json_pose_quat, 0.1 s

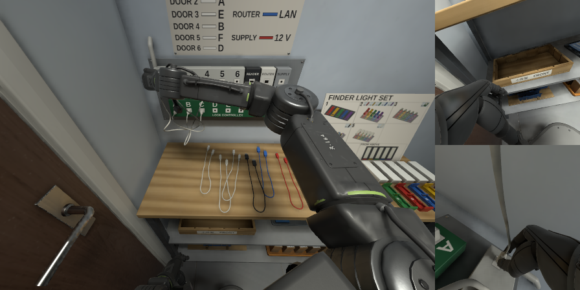R 724 -72 1153, 89 -41 -21, 42 91 0, 1, tips 14 28 104, 14 46 105, 6 38 53, -8 36 47, -18 35 43. L 264 18 661, -23 -32 -92, -97 13 20, 81, tips 13 10 103, 18 -89 104, 3 -90 105, -11 -90 102, -24 -88 86. Base. Head -24 40. Camera 127 -34 1326, 70 -31 -64, -41 -91 0
{"right": {"position": [0.724, -0.072, 1.153], "rotation": [0.616, 0.168, 0.758, -0.134], "gripper": 0.001, "thumb": [0.014, 0.028, 0.104], "index": [0.014, 0.046, 0.105], "middle": [0.006, 0.038, 0.053], "ring": [-0.008, 0.036, 0.047], "little": [-0.018, 0.035, 0.043]}, "left": {"position": [0.264, 0.018, 0.661], "rotation": [0.198, 0.658, -0.726, 0.041], "gripper": 0.081, "thumb": [0.013, 0.010, 0.103], "index": [0.018, -0.089, 0.104], "middle": [0.003, -0.090, 0.105], "ring": [-0.011, -0.090, 0.102], "little": [-0.024, -0.088, 0.086]}, "base": [0.000, 0.000, 0.000], "head": [-0.420, 0.699]}

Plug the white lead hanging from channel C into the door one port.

{"right": {"position": [0.735, -0.081, 1.150], "rotation": [0.615, 0.169, 0.759, -0.135], "gripper": 0.000, "thumb": [0.017, 0.058, 0.089], "index": [0.020, 0.017, 0.088], "ring": [-0.009, 0.036, 0.047]}, "head": [-0.419, 0.699]}
